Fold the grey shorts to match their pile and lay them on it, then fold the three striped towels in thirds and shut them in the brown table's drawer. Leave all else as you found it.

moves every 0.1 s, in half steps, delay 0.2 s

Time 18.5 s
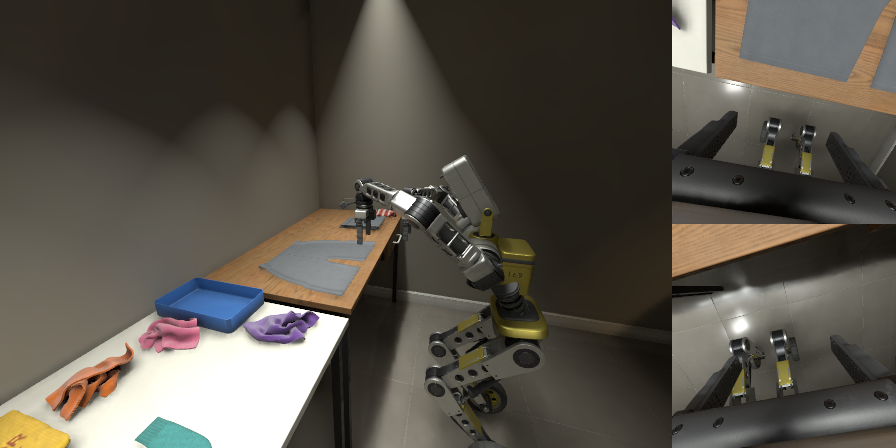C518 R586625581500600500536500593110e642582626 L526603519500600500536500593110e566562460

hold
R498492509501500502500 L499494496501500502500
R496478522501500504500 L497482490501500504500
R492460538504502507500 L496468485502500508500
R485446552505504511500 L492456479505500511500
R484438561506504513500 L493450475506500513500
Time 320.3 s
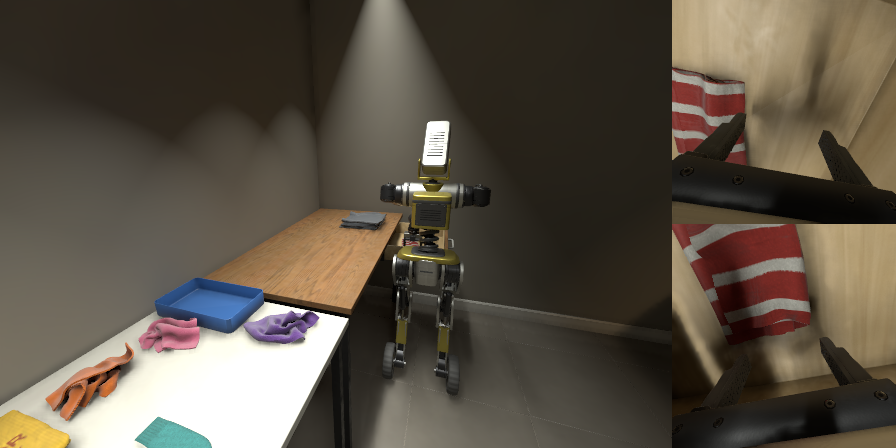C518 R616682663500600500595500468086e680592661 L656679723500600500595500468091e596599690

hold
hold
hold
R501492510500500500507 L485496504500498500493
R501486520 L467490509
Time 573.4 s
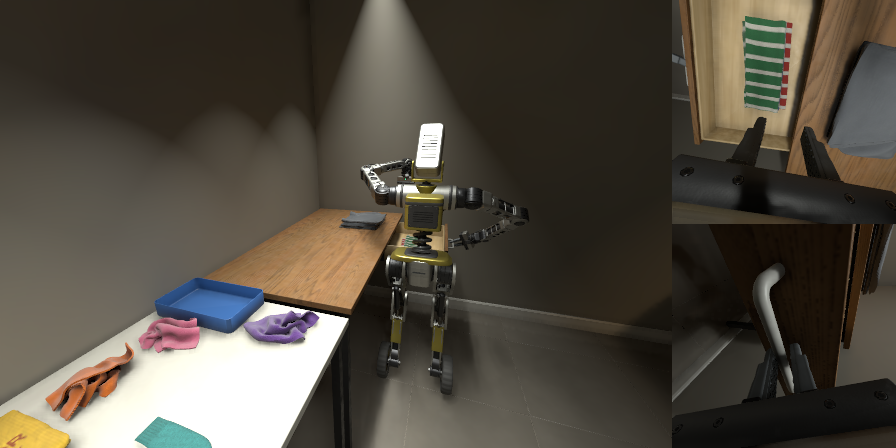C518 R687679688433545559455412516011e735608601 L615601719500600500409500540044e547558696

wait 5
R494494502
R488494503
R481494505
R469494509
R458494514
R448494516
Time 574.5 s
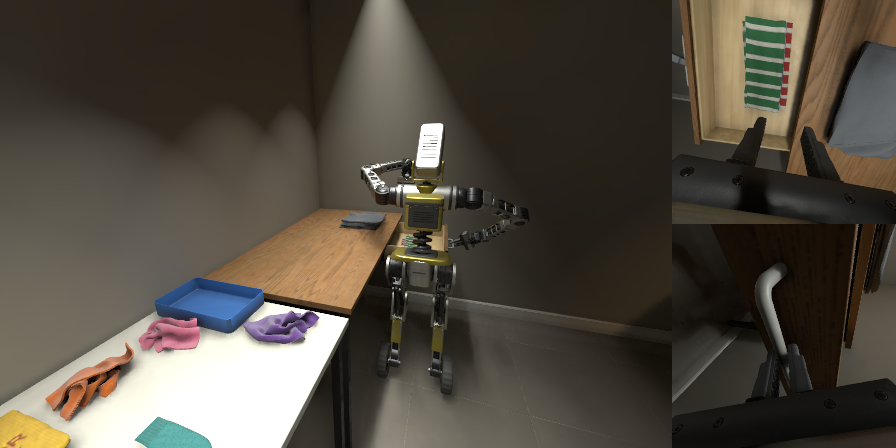C518 R687679688434546560454413516012e735608601 L615601719500600500409500540044e548558696

R445494517
R439494519
R437494520
R435494520
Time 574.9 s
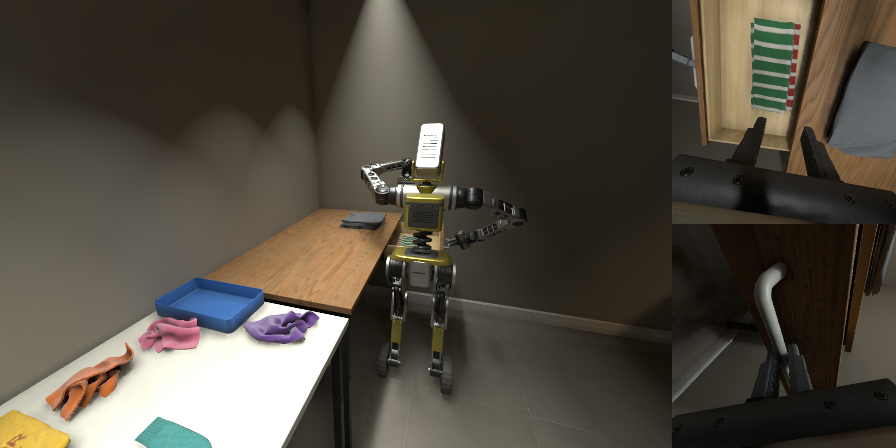C518 R680679691434546560454413516012e734609604 L615601719500600500409500540044e548558696

R437494520
R437494520
R437494520
R437494520
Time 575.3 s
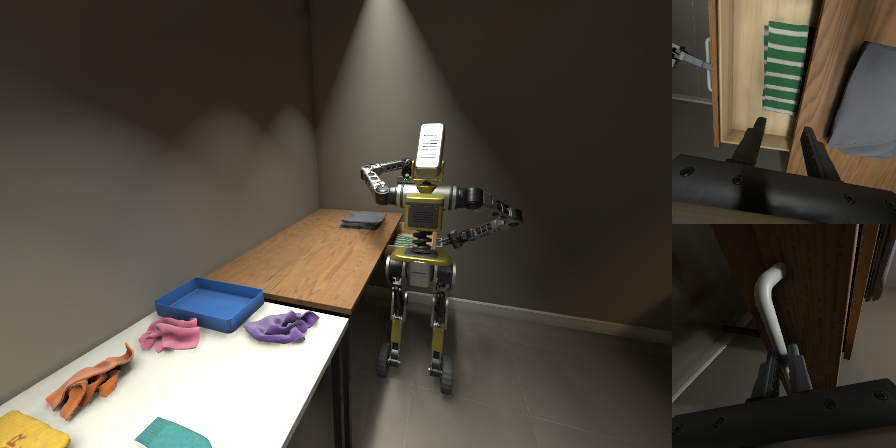C518 R670679694434546560454413516012e731612609 L615601719500600500409500540044e547558696

R437494520
R437494520
R437494520
R437494520
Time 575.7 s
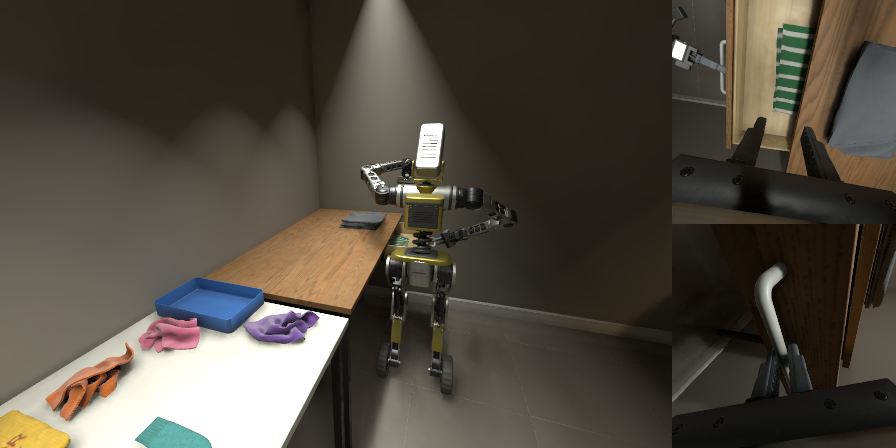C518 R659679698434546560454413516012e728614615 L615601719500600500409500540044e548558696

R437494520
R437494520
R439494519
R438494517
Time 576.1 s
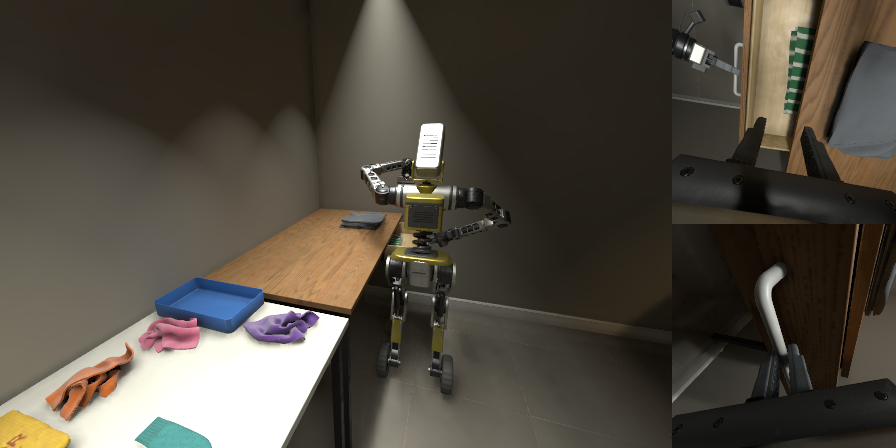C518 R649679702434546560454413516012e723617621 L615601719500600500409500540044e548558696

R438494517
R436494518
R436494518
R436494518
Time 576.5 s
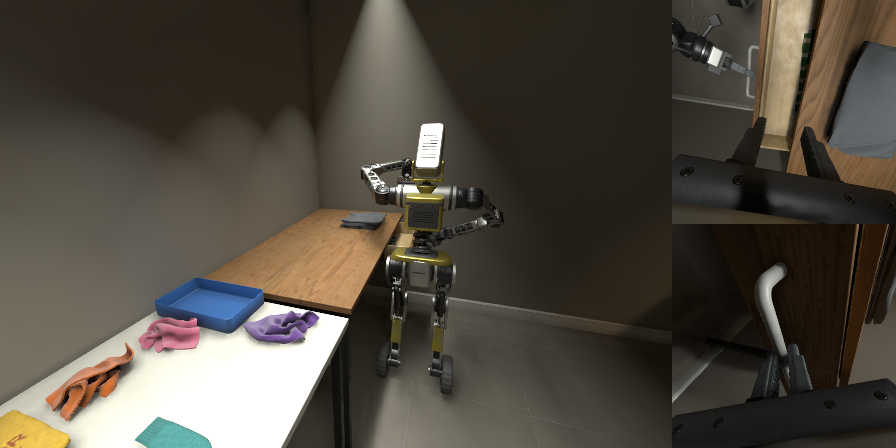C518 R639679706434546560454413516012e718619627 L615601719500600500409500540044e548558696

R438494517
R438494517
R440494517
R442494516
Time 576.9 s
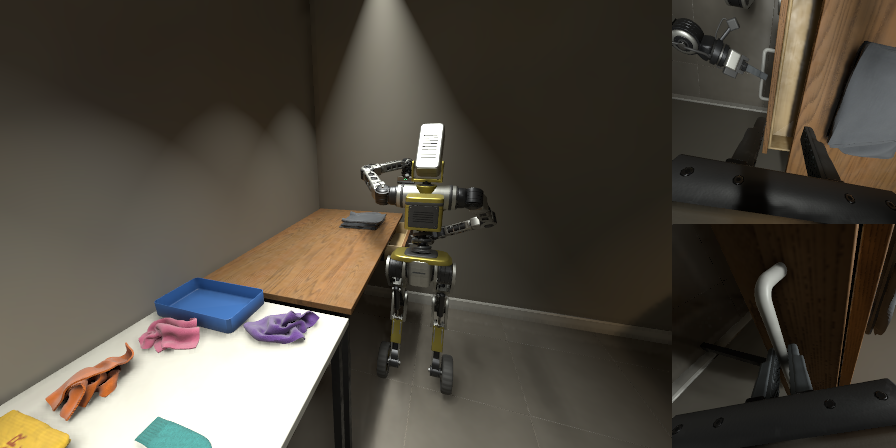C518 R628679710434546560454413516012e711620633 L615601719500600500409500540044e548558696

R450494514
R455494510
R463494508
R467494507
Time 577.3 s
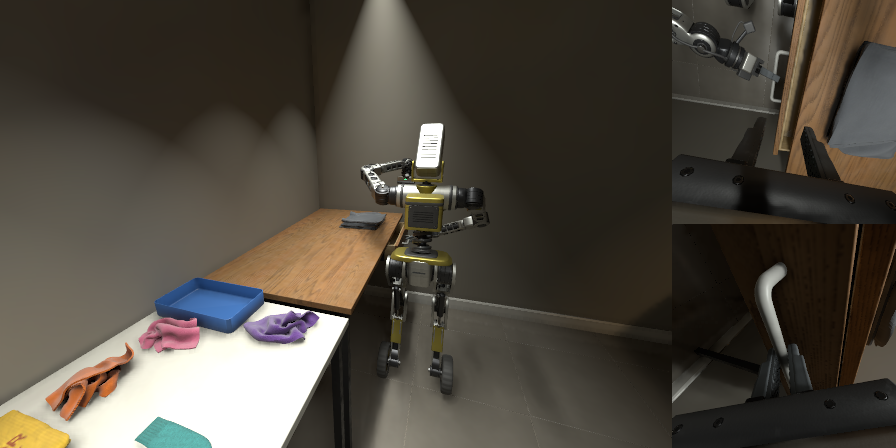C518 R619679713434546560454413516012e704622639 L615601719500600500409500540044e548558696

R472494506
R480494501502500501500
hold
hold
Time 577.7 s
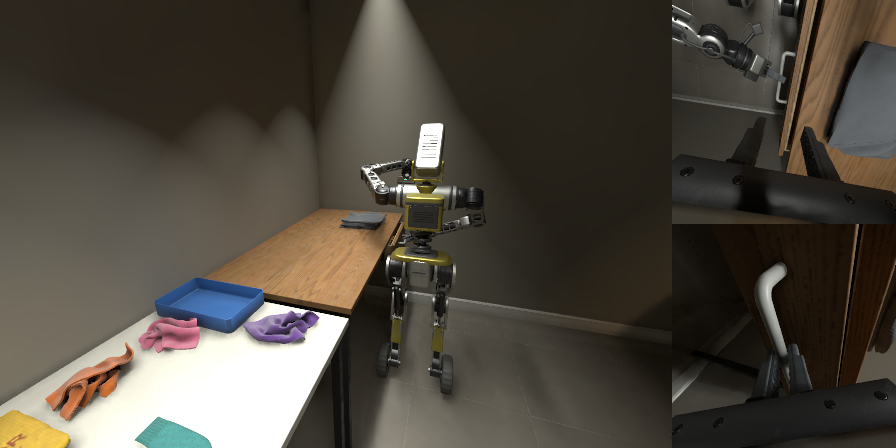C518 R615679715434546560454413516012e701622641 L615601719500600500409500540044e548558696

R485494500
R482494501
R478494502
R474494503
R474494503
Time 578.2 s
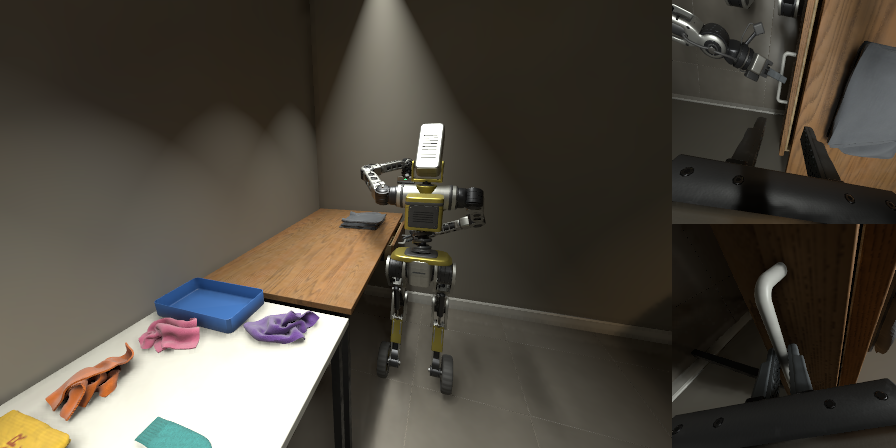C518 R614679715435545561454413516012e700622641 L615601719500600500409500540044e548558696

R474494503
R474494503
R474494503
R474494503
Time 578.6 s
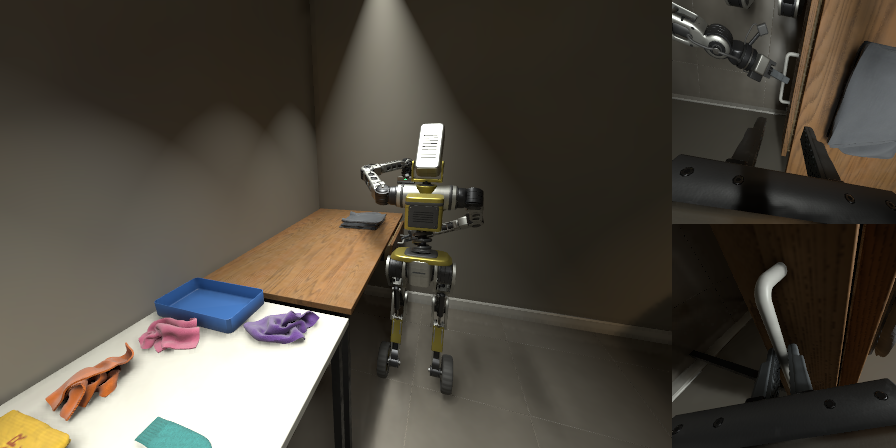C518 R612679716435545561454413516012e698623642 L615601719500600500409500540044e547558696

R476494503
R476494503
R474494503
R474494503
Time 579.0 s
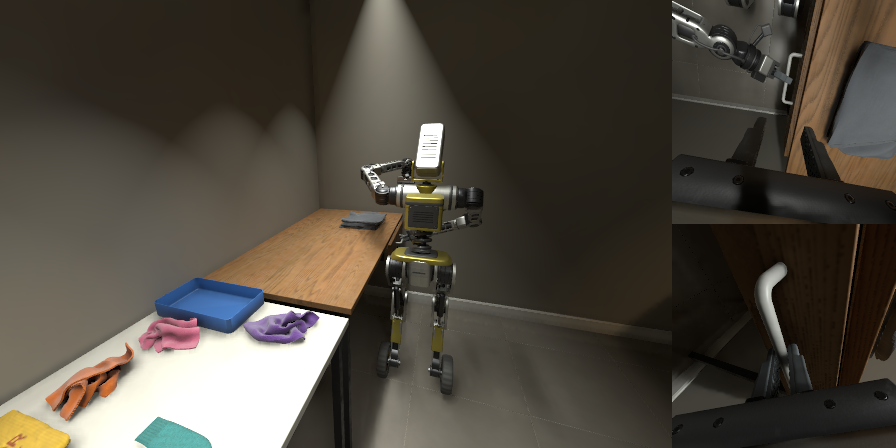C518 R610679716435545561454413516012e696623643 L615601719500600500409500540044e547558696

R474494503
R476494503
R476494503
R478494502
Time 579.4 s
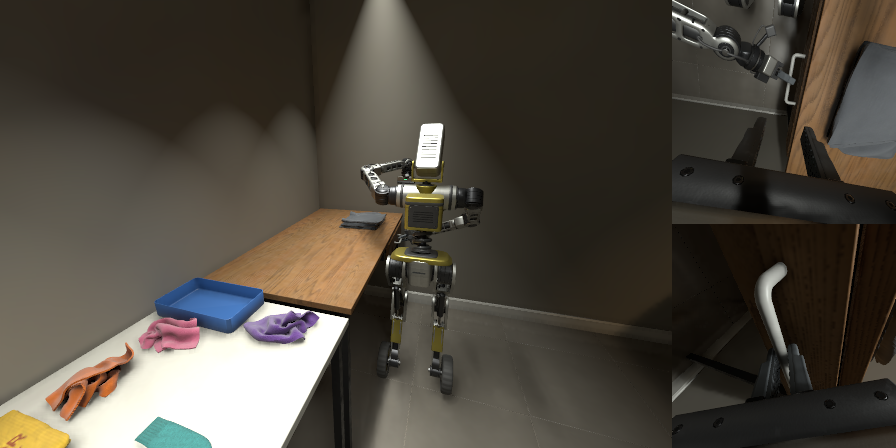C518 R607679717435545561454413516012e694623644 L615601719500600500409500540044e547558696

R478494502
R476494503
R500500500500500500500
R500500500
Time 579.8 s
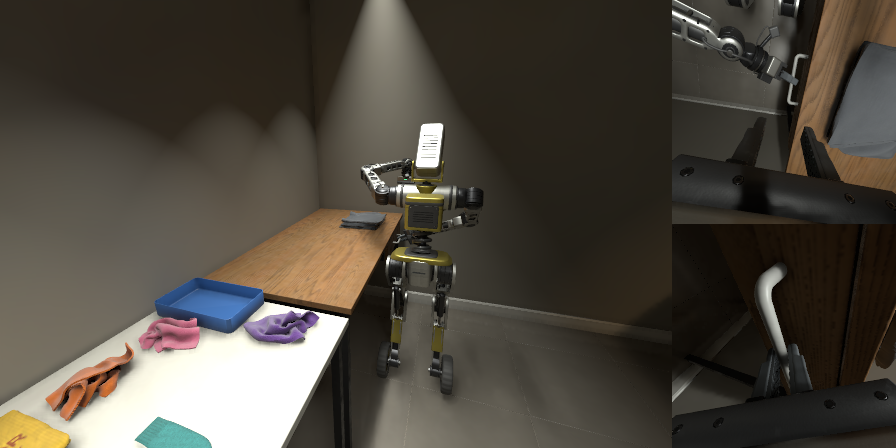C518 R605679718435546561454413516012e692623645 L615601719500600500409500540044e548558696

hold
hold
hold
hold
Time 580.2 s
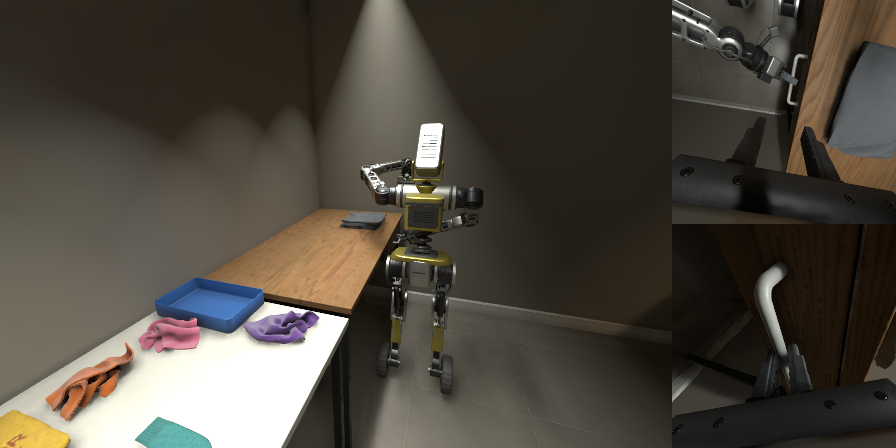C518 R605679718435546561454413516012e692623645 L615601719500600500409500540044e547558696

hold
R496500501
R494500502
R492500502
R490500503
R488500503
R487500504
R483500505
R481500505
R500500500
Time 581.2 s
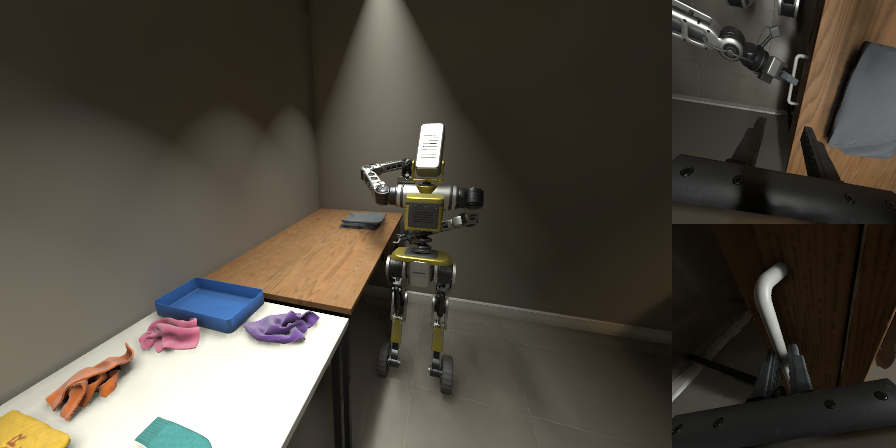C518 R605679718435546561454413517012e692623645 L615601719500600500409500540044e548558696

R500500500
hold
hold
hold
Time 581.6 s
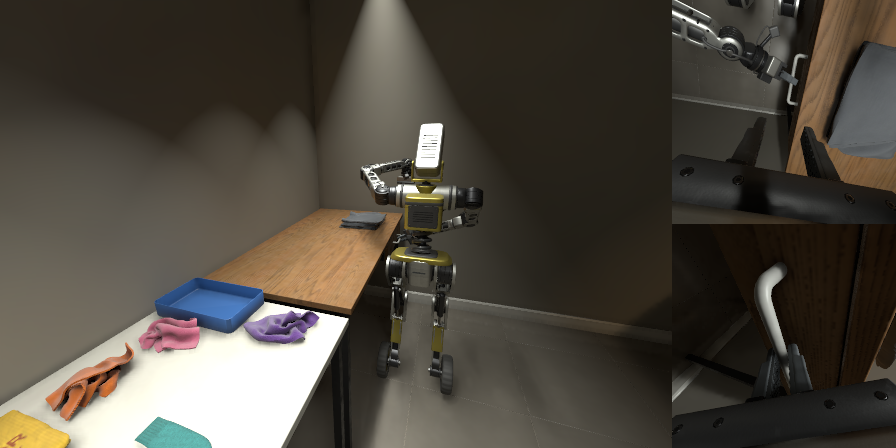C518 R605679718435546561454413516012e692623645 L615601719500600500409500540044e547558696

hold
R498500501500500500519
hold
hold
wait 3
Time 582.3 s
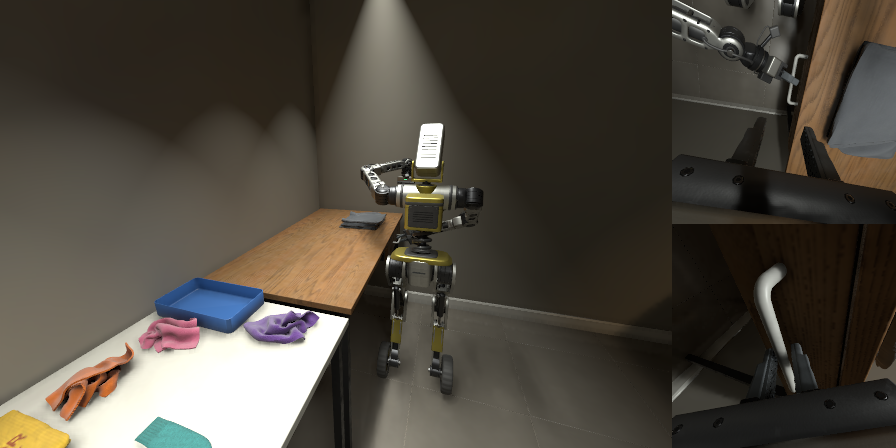C518 R605679718435545561454413516031e692623645 L615601719500600500409500540044e547558696

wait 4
R502500499
hold
R502500499
hold
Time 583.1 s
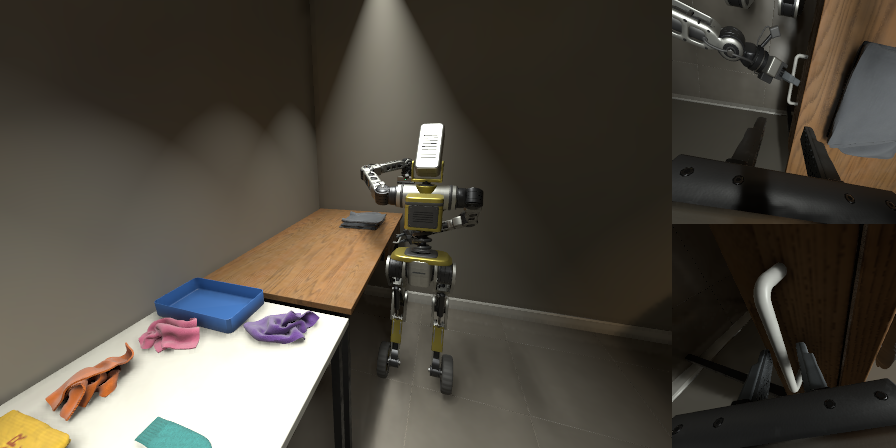C518 R605679718435546561454413516031e692623645 L615601719500600500409500540044e547558696

hold
R509496493500498500500
R520488484501498502500
R532480473501498502500
R538476465501498502500
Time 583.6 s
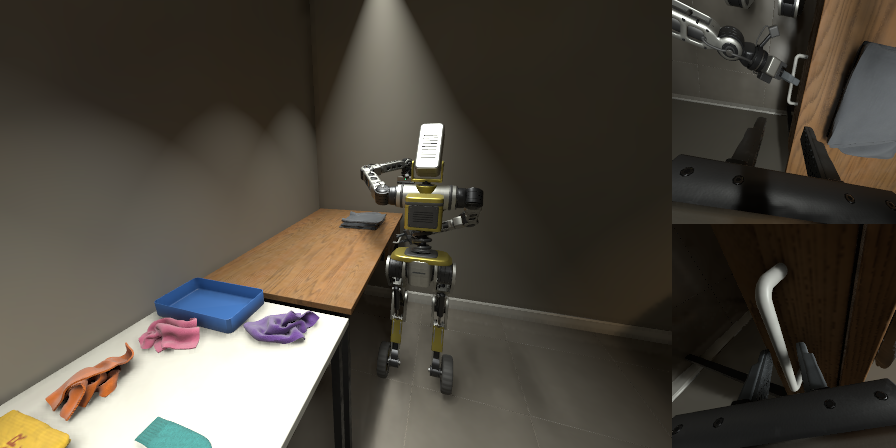C518 R606679718435546560454413516031e693623644 L615601719500600500409500540044e547558696

R542474465499496502500
R543472467
R541472468498498499500
R540472466497498497500
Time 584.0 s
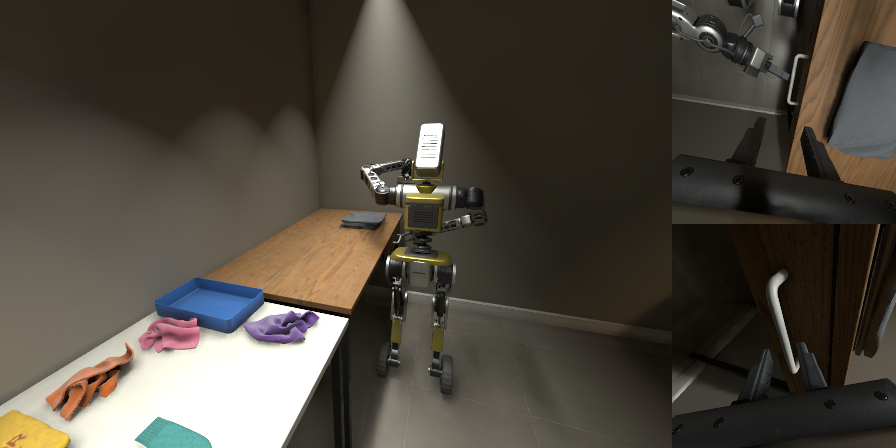C518 R614674711433545559455412515031e704619640 L615601719500600500409500540044e547558696

R543472467497496497500
R543472467
R543472469497496497500
R543470469
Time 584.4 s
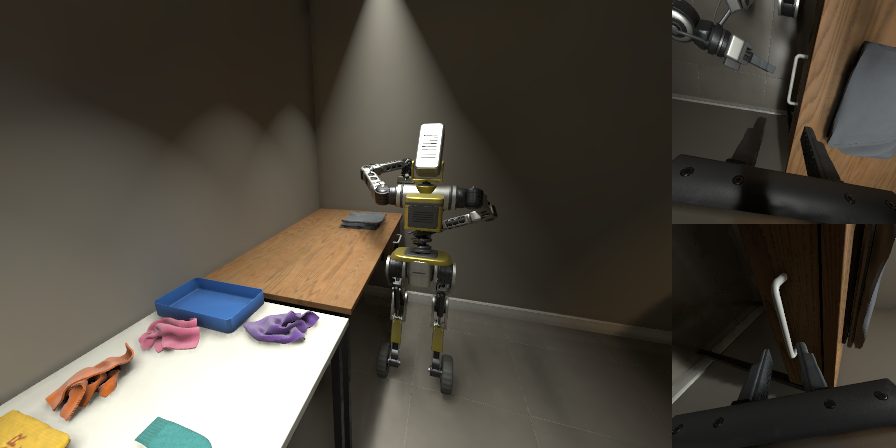C518 R623668703433547557453413516031e715611636 L615601719500600500409500540044e547558696

R543468469497498497500
R543470467497496497500
R543470469497496497500
R542470472497498497500
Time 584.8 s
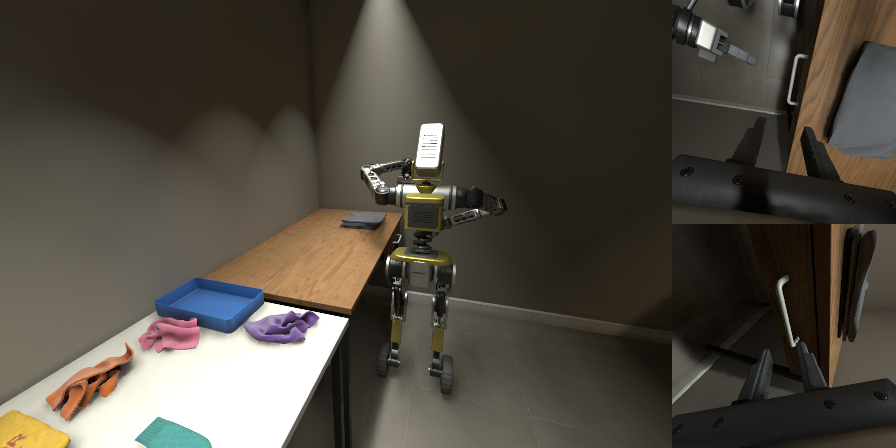C518 R633661696433549555451414517031e724601632 L615601719500600500409500540044e547558696

R542468472497498497500
R544468471497496497500
R544468473497496497500
R541468474497498497500
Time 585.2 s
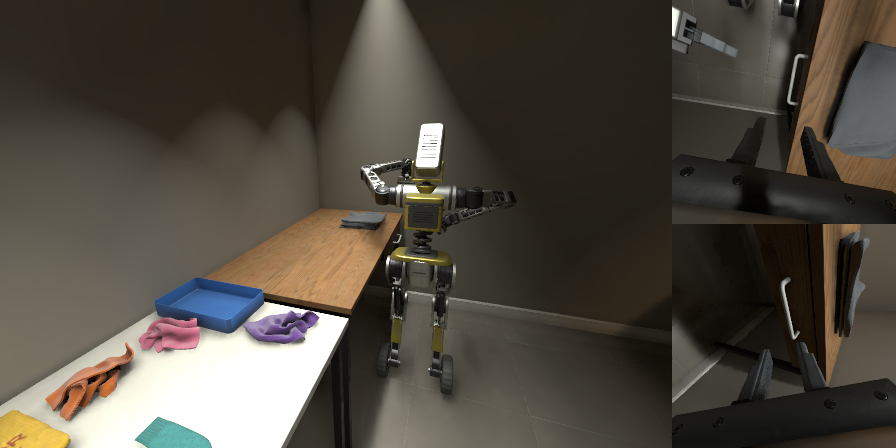C518 R642654689433552553449416518031e731590625 L615601719500600500409500540044e547558696

R533472478497498497500
R525480485
R512490492
hold
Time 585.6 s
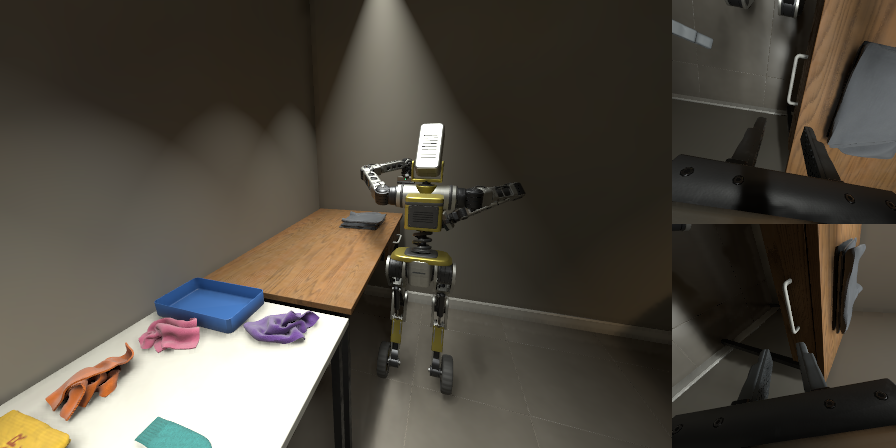C518 R651647683433555550446418518031e735578619 L615601719500600500409500540044e547558696

hold
hold
hold
hold
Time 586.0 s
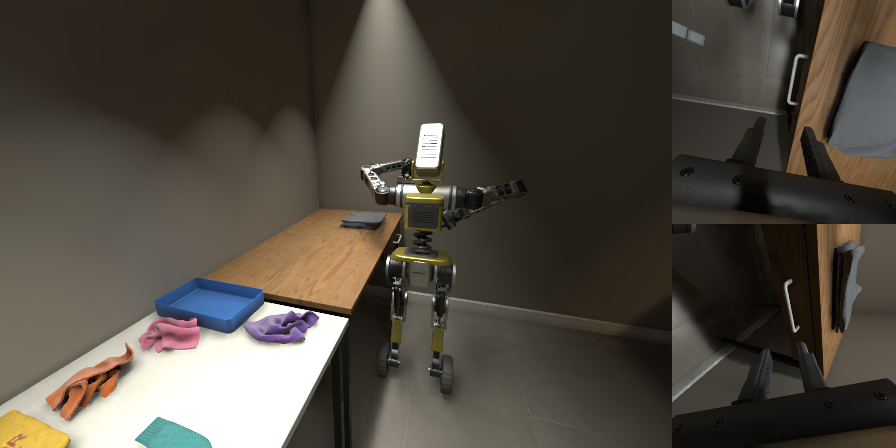C518 R653646682433555550446418519031e736575617 L615601719500600500409500540044e547558696

hold
hold
hold
hold
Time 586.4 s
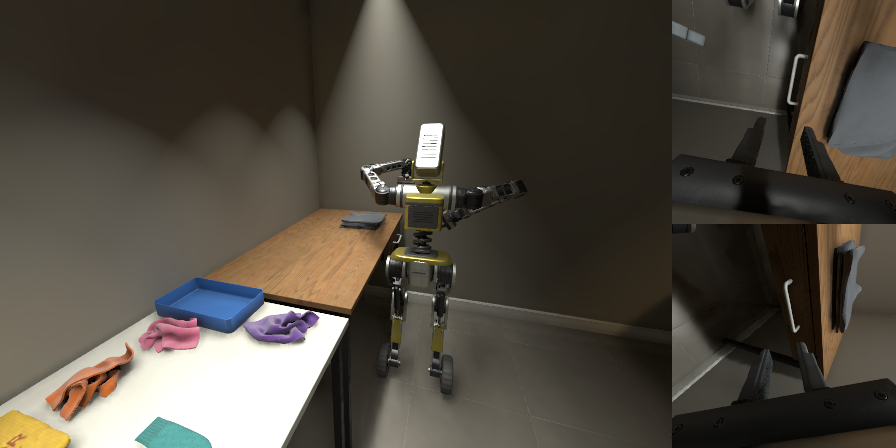C518 R652646682433555550446418519031e736575617 L615601719500600500409500540044e547558696

hold
